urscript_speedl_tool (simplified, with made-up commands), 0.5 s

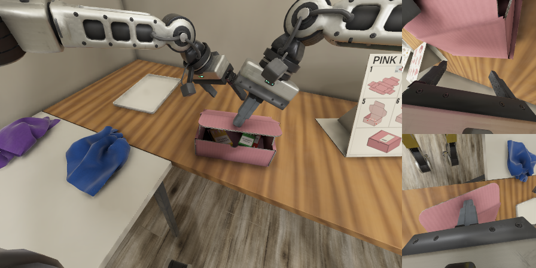R 88 252 296, -41 91 -10, -88 -37 29, 0. L 74 258 422, 59 79 19, -66 34 67, 98. Base. Head 14 45. Camera 431, 0 71 71, 100 0 0

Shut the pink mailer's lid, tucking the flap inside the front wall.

right: speedl(in_tool([0.000, 0.000, 0.000, 0.00, 0.00, 0.00]), a=5)
right: rq_move(255)
left: speedl(in_tool([-0.012, -0.018, 0.141, 0.55, 0.31, 0.10]), a=5)
left: rq_move(0)
set_base([0.000, 0.000, 0.000])
set_head([0.00, 0.00])
